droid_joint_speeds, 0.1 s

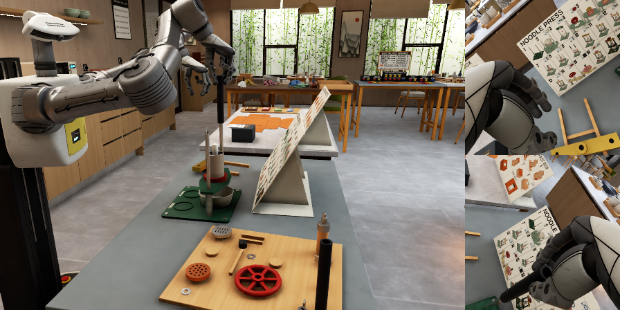R joints 88 52 -42 112 80 -95 51, 618 -89 403, 1 -1 -100, 90 44 0, 13, tips 16 35 134, 25 64 135, 7 64 135, -11 47 60. L joints 86 77 -52 110 -91 79 -143, 551 203 333, 0 0 -100, -95 32 0, 28, tips 15 -29 134, 25 -73 135, 7 -73 135, -11 -43 71. Torso joints 600. Base. Camera 511 -1221 492, 12 95 -29, 99 -13 -1

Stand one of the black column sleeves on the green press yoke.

[-0.21, 0.01, -0.06, 0.19, -0.16, 0.11, 0.08, 1.00, 0.000, 0.000, 0.000, 0.000, 0.000, 0.000, 0.000, 0.000, 0.000, 0.000, 0.000, 0.000, 0.00, 0.00, 0.00, 0.00, 0.00, 0.00, 0.00, 0.73, 0.000, 0.000, 0.000, 0.000, 0.000, 0.000, 0.000, 0.000, 0.000, 0.000, 0.000, 0.000, 0.000, 0.000, 0.000, 0.00]
